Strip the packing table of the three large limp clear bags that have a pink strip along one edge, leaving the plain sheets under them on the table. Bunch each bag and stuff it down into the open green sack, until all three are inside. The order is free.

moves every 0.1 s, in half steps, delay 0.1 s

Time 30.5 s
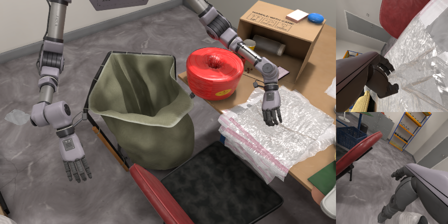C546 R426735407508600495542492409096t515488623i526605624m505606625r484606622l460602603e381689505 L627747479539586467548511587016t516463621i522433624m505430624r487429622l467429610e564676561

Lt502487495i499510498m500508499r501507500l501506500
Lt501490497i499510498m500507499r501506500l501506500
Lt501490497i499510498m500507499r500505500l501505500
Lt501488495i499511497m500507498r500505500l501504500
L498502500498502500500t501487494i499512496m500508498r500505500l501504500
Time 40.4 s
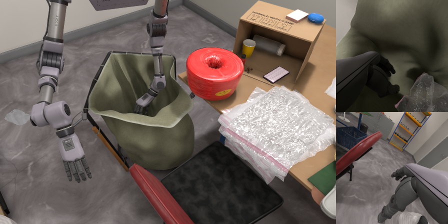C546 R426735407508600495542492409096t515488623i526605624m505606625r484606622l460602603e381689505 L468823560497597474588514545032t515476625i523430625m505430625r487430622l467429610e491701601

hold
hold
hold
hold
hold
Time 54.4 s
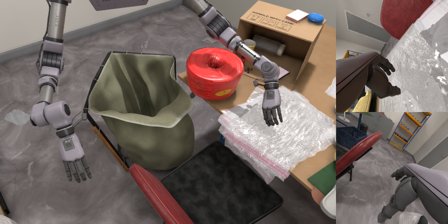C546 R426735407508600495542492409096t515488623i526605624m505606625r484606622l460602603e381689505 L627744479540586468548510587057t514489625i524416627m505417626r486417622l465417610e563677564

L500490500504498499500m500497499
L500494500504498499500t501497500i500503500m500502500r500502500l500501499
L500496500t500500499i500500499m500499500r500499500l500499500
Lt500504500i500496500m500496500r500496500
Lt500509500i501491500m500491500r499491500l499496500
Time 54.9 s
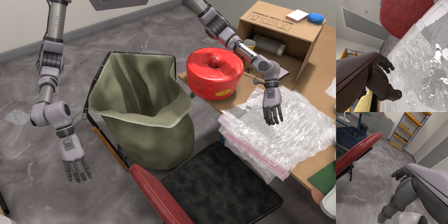C546 R426735407508600495542492409096t515488623i526605624m505606625r484606622l460602603e381689505 L627742479541586471546508588062t515492624i524415625m505414625r486414622l464414609e563678565

Lt500511500i501489500m500489500r499490500l499494499
Lt500511500i501489500m500489500r499489500l498492497
Lt500509500m500491500r499491500l498491496
Lt500506500i500495500
Ll499497499
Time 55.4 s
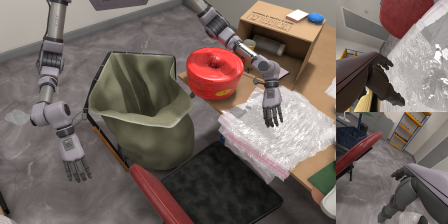C546 R426735407508600495542492409096t515488623i526605624m505606625r484606622l460602603e381689505 L627742479541586471546508588092t515507625i525400626m505399625r484399622l461403606e563678565

hold
L500502500
L500508500l500499500
L500514500
L500518500
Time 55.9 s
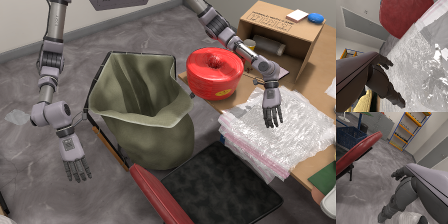C546 R426735407508600495542492409096t515488623i526605624m505606625r484606622l460602603e381689505 L627744479541586471546508588094t515508624i525399626m505399625r484399622l461403606e563678564

L500520500
L500518500
L500514500
L500508500
hold
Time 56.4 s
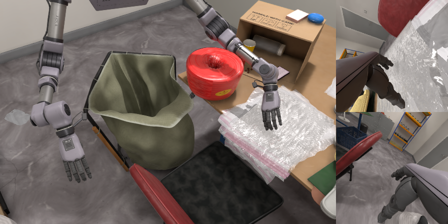C546 R426735407508600495542492409096t515488623i526605624m505606625r484606622l460602603e381689505 L627747479542586471546507588094t513508624i525399626m505399625r484399622l461403606e562677562

Lt502499500
hold
Lt503499500
hold
Lt503498501
Lt503498501
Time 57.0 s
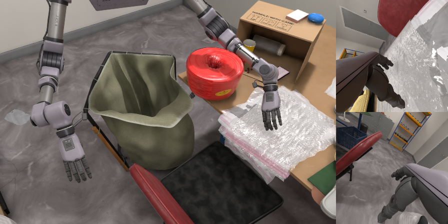C546 R426735407508600495542492409096t515488623i526605624m505606625r484606622l460602603e381689505 L627747479542586471546507588095t514509624i525399626m505399625r484399622l461403606e562677562

Li500501500
Lt504498501
hold
L496506501t504497501
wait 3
Lt504497501
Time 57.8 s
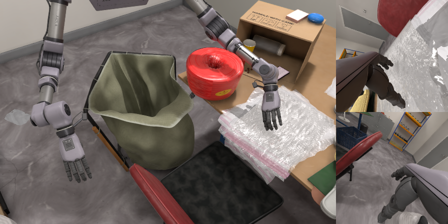C546 R426735407508600495542492409096t515488623i526605624m505606625r484606622l460602603e381689505 L627747479542586472546507588094t514508624i525399625m505399625r484399622l461403606e562677561

Lt503496501i500502500m500501500r500501500l500501500
Lt501495501r500504500l500502501
Lt501482503i499509502m500504500r501506500l501503501
Lt501468502i499515502m500508500
L496506501497502503500t503463501i499519502m500510500r500503500
Lt503470498i499516501m500508500r500503500l500501501
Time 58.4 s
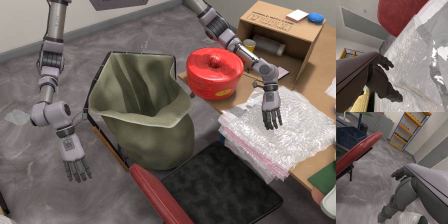C546 R426735407508600495542492409096t515488623i526605624m505606625r484606622l460602603e381689505 L627747479542586471546508588063t513486627i524410627m505407625r485405622l462407607e562677561

Lt504479496i499513499m500507499r500504500l501503502
L497508503t504475490i498525495m500519498r501506500l501505502
Lt503486494i498520496m500516498r501507500l501507502
Lt502496498i499513498m500510500
L499506504500502500500t500508502i500504500r501509500l501504500
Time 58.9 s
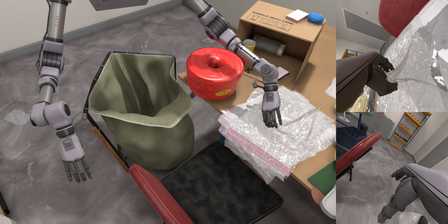C546 R426735406508600495541492409096t515488623i526605624m505606625r484606622l460602603e381689505 L627747479541586469547509588024t516464621i523427625m505424624r486412622l464416611e563677561

Lt499521503i501494500m500495501l501506500
L499504504500500500500t500516503i500499501m500501501r501511500l501506499
L499506504500500502500t500517502i500495501m500498501r500504500l500500498
Li500499501m500502500r500505500l501504498
Lm500501500l499497499
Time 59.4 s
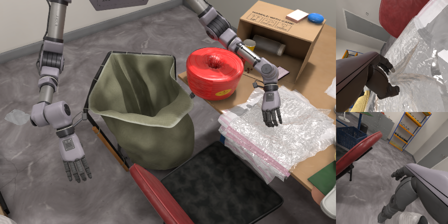C546 R426735406508600495541492409096t515488623i526605624m505606625r484606622l460602603e381689505 L627747479540586468548510587043t514482624i523424626m505423626r486422622l466423610e563676561

L497506505498500500500t502503501i500501500m500502500l499497499
Lt502501500m500501500r500504500l500499499
Lt502488498i500506499m500503499r501506500l501505499
L499506504500502502500t503476494i499513497m500506498l502508500
L497506503t504467490i499518495m500509497r500504500
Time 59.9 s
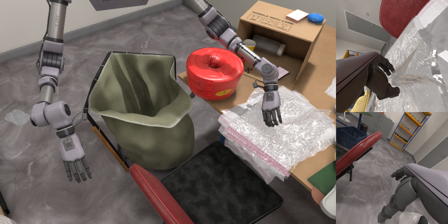C546 R426735407508600495542492409096t515488623i526605624m505606625r484606622l460602603e381689505 L627747479540586467548511587031t514475623i523429625m505427624r487429622l466427609e563676561

L498504502498500502500t504473491i499516496m500508498r500504500l501505500
L498504502t503481494i499513497m500507499r501506500l501505500
Li499511498m500506500r501507500l501506500
L500502502500502500500t501490497i499511498m500506500r501507499l501506500
Lt501489496i499512497m500506499r501508499l501505500
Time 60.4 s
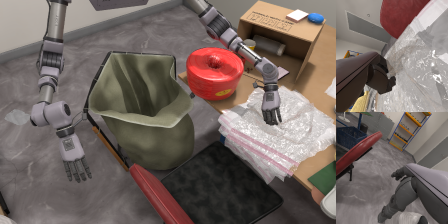C546 R426735407508600495542492409096t515488623i526605624m505606625r484606622l460602603e381689505 L627748479539586466548512587000t517454618i522440623m505437623r487433623l468435609e564676561

Lt502488495i499512496m500506499r501508499l501504500
L498504502498500500500t502487495i499513496m500506499r501507499l501504500
Lt502486494m500506499r501507499
Lt502485493i499514495m500506498l501503500
Lt502484493i499515495m500507498r501506499l501503500
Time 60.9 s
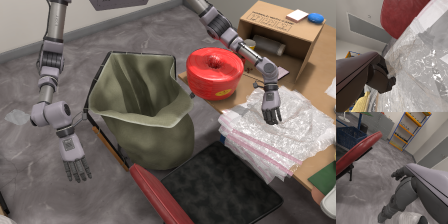C546 R426735407508600495542492409096t515488623i526605624m505606625r484606622l460602603e381689505 L627747479539585465549513586000t516455619i521441624m505440624r488438623l469441609e564675561

L498500502r501506499
L498492502t502483492
L500478502t502482491i499516494m500507497r501506499l500502500
L502462500502500500500t503481491m500508497
L502442498
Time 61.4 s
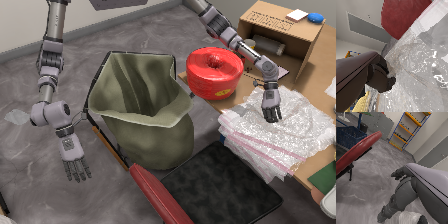C546 R426735407508600495542492409096t515488623i526605624m505606625r484606622l460602603e381689505 L627743479539586466549513586000t516455620i521442625m505441624r488443623l470444609e564676565

L500426498502502500500i499517493r500504499l500501500
L498414498502504502500t502480491m500508497l500501500
L493406497502506502500r500503499
L487402499501510504500l500501500
L484404499497512505500t503480490i498519493r500503499l500501500
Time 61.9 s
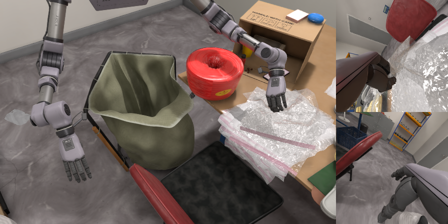C546 R426735407508600495542492409096t515488623i526605624m505606625r484606622l460602603e381689505 L625721479536587466552512584000t516455621i522441625m505441625r489444623l470446609e569674574

L484416501497512505500m500509496
L484426501497510505500r500503499l500501500
L488446501497508505500t503479489m500510496r500504499l500501500
L492464500497506503500i498519492
L496482499t503478489l500501500
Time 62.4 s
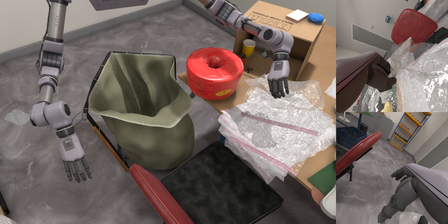C546 R426735407508600495542492409096t515488623i526605624m505606625r484606622l460602603e381689505 L621704479530587461559516579000t516455621i521441626m505442625r489446622l471447609e575667580

Li498520492
hold
L500500500
Lr500503499l500501500
Lm500510496
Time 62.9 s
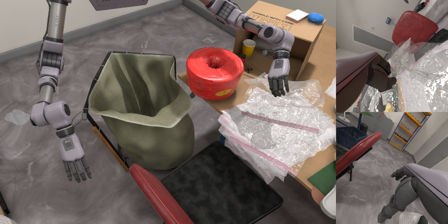C546 R426735407508600495542492409096t515488623i526605624m505606625r484606622l460602603e381689505 L621703479530587460559516579000t516455621i521442626m505442625r489447622l471448609e575667580

hold
Lt503477489
Li498520491
Lt503476488
Li498521491
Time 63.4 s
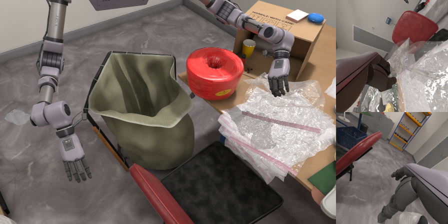C546 R426735407508600495542492409096t515488623i526605624m505606625r484606622l460602603e381689505 L621703479530587460559516579000t516455622i521442626m505443626r489447622l471448609e575667580

Lr500503499
hold
hold
Lm500510495
hold
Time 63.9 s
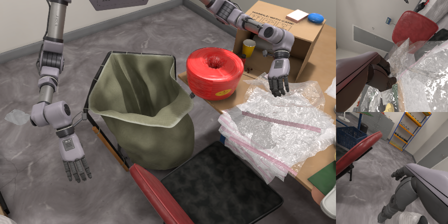C546 R426735407508600495542492409096t515488623i526605624m505606625r484606622l460602603e381689505 L621703479530587460559516579000t516455622i521442626m505443626r489448622l471448609e575667580

hold
hold
hold
hold
hold
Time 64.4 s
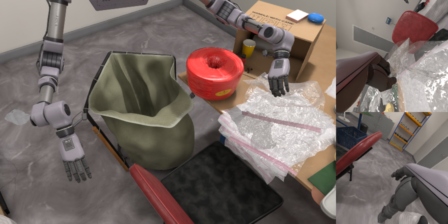C546 R426735407508600495542492409096t515488623i526605624m505606625r484606622l460602603e381689505 L621703479530587460559516579000t516455622i521442626m505443626r489448622l471448609e575667580

hold
L490500500500502502500
L480500500
L464500502500504502500
L447500503499506504500
L429498505499510504500
L415498504499512506500
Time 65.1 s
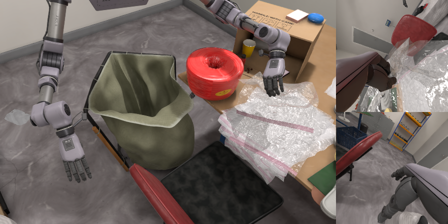C546 R426735407508600495542492409096t515488623i526605624m505606625r484606622l460602603e381689505 L612703479527587459561518577000t516455622i521442626m505443626r489448622l471448609e574668586

L399498506497512507500
L389500506498514509500
L385500509498514509500
L385500509498514511500
L388502512498514511500
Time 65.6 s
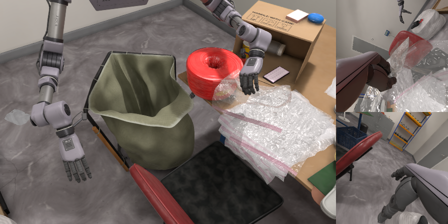C546 R426735407508600495542492409096t515488623i526605624m505606625r484606622l460602603e381689505 L585703481517588455568522569000t516455622i521442626m505443626r489448622l471448609e571671595

L387504516498516511500
L388506520500514510500
L389508524501514512500
L389510528501514512500
L390512532501514512500
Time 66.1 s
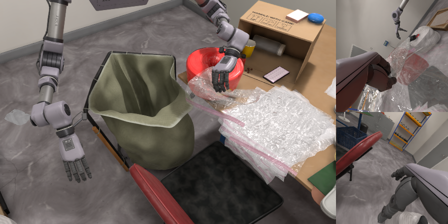C546 R426735407508600495542492409096t515488623i526605624m505606625r484606622l460602603e381689505 L555704486503588453574530560000t516456622i521442626m505443626r489449622l471448609e562679601

L393516534501514512500
L394518538503514514500
L396522541503514514500
L399526543505514513500
L402530546505514513500
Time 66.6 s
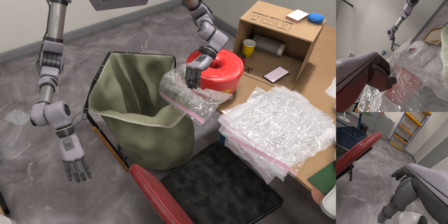C546 R426735407508600495542492409096t515488623i526605624m505606625r484606622l460602603e381689505 L527709496488589455577537552000t516456622i521442626m505443626r489449622l471448609e543691607

L404532550507514513500
L410536556506512511500l500501500
L415538561506510509500
L419540569506508507500
L424542574506506507500
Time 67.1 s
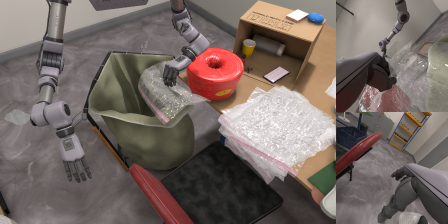C546 R426735407508600495542492409096t515488623i526605624m505606625r484606622l460602603e381689505 L503718510475589461579542546000t516456622i521442626m505443626r489448622l471449609e514696616

L431544578503504505500
L436546583
L439546587500500502500
L441548588
L447554585
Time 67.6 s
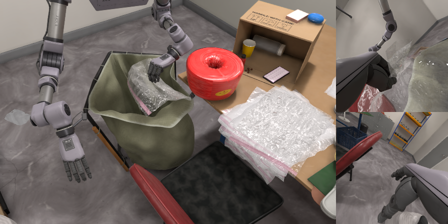C546 R426735407508600495542492409096t515488623i526605624m505606625r484606622l460602603e381689505 L485729531472589463578544545000t516456622i521442626m505443626r489449622l471449609e489686633

L450560579502500500500
L456570571
L461578566504500499500
L468588558503502497500
L473594547503502495500r500506497
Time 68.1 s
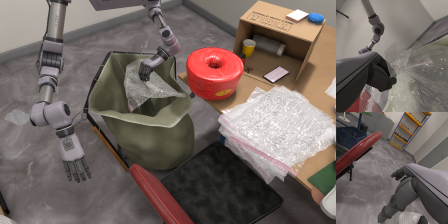C546 R426735407508600495542492409096t515488623i526605624m505606625r484606622l460602603e381689505 L473747551472589464578542546000t516456622i521443626m505443626r489447622l471449609e479676641

L479602535503502493500
L484608528505502493500
L488610521504502491500r500504498
L493610516504502489500
L494614511504502489500
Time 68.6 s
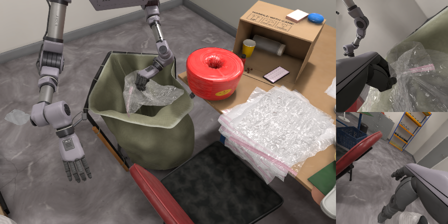C546 R426735407508600495541492409096t515488623i526605624m505606625r484606622l460602603e381689505 L469775559478592467582536545000t516456622i521443626m505443626r489450621l471449609e480683634

L497612507503502487500
L499614504505502485500
L498614502507502484500
L496604501507500486500
L498594500507500486500
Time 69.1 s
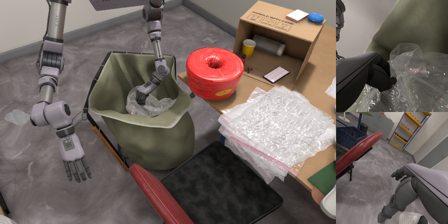C546 R426735407508600495541492409096t515488623i526605624m505606625r484606622l460602603e381689505 L469805560488595470586524545000t516456622i521442626m505443625r489452620l471449609e486694617

L498580502505502487500
L498564502504502489500
L500544502505500493500
L500530502503500495500
L500514500t501486493i499512495m500505497r500495501l499495501
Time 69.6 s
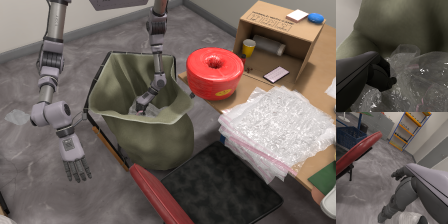C546 R426735407508600495541492409096t515488623i526605624m505606625r484606622l460602603e381689505 L469822560497596474588515545000t516456622i521443626m505443626r489452620l471449609e491700602

Lt499505500i500498498m500495499r499485502l497487501
Lt499519502i501489499m500488499r498481502l497484500
Lt499522503i501487500m500487500r499486501
Lm500491501r499491500
Lt500507501r500495500l499495500
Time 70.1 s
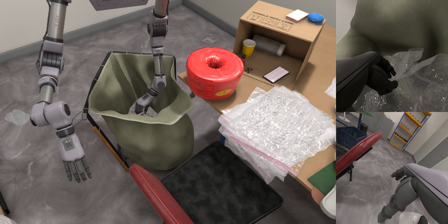C546 R426735407508600495542492409096t515488623i526605624m505606625r484606622l460602603e381689505 L469823560498597474588514545027t515473624i522432625m505431625r488434622l468434610e491701601

Lt500501500i500499500l499496500
hold
Li500501500m500501500
hold
hold
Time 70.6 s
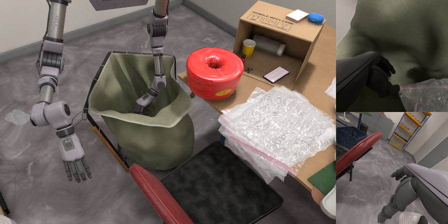C546 R426735407508600495542492409096t515488623i526605624m505606625r484606622l460602603e381689505 L469823560498597474588514545032t515477624i523430626m505430625r487430622l467429609e491701601

hold
hold
hold
hold
hold
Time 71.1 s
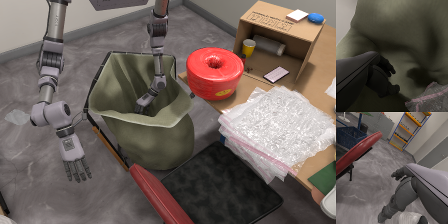C546 R426735407508600495542492409096t515488623i526605624m505606625r484606622l460602603e381689505 L469823560498597474588514545031t515477624i523430626m505430625r487430622l467429609e491701601

hold
hold
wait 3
L500492500500500502500t500503500i500497500m500496500r500496500l499497500
L500480500t500501500i500498500m500498500r500498500l500499500
L498464502499500504500t500504500i500495500m500495500r500495500l499496500
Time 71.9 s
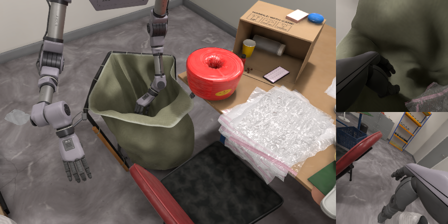C546 R426735406508600495542492409096t515488623i526605624m505606625r484606622l460602603e381689505 L469821560497597474588515545035t515478624i523428626m505428625r487428622l467427609e490700603

L498448502496500509500t500501500i500499500m500499500r500499500l500499500
L500430502494498511500t500504500i500496500m500496500r500496500l499496500
L504416501495498513500t500507500i501494500m500494500r499494500l499494500
L502402500495498513500t500510500i501491500m500491500r499491500l498491500
L502392498495498513500t500511500i501489500m500489500r499489500l498491500
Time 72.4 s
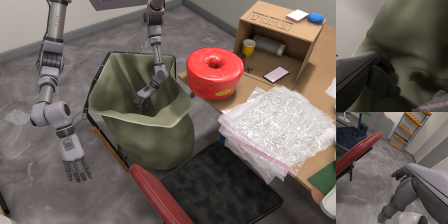C546 R426735407508600495542492409096t515488623i526605624m505606625r484606622l460602603e381689505 L469802561488595471586525545049t515485624i523421626m505421626r486421622l465420610e484692621

L501388496495498515500t500511500i501489500m500489500r499489500l498492500
L503388495495500515500t500512500i501489500m500489500r499489500l498493499
L505388493495500513500t500512500i501489500m500489500r499489500l498493498
L506388489496498511500t500512500i501489500m500489500r499489500l498491496
L508388482496498511500m500492500l498493497
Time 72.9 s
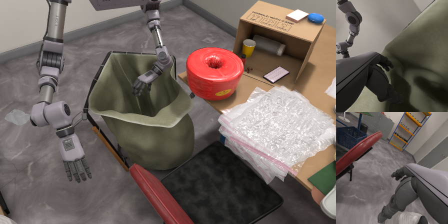C546 R426735407509600495542492409096t515488623i526605624m505606625r484606622l460602603e381689505 L469772559477592468582536545085t515503625i525403626m505403626r485403622l463408608e479681636

L513392475496498509500l499493497
L517396468495498507500
L520400461497498507500
L526408451497498505500
L532416442497498505500
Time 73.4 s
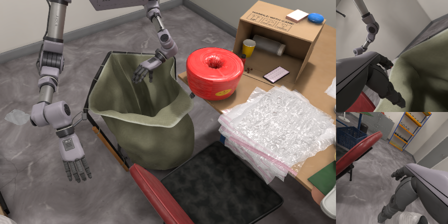C546 R426735407508600495542492409096t515488623i526605624m505606625r484606622l460602603e381689505 L474746550473590465579542545093t515507624i525399626m505399626r484399622l461401605e479676641

L540426432
L545434427
L550442420
L553450417
L557454414
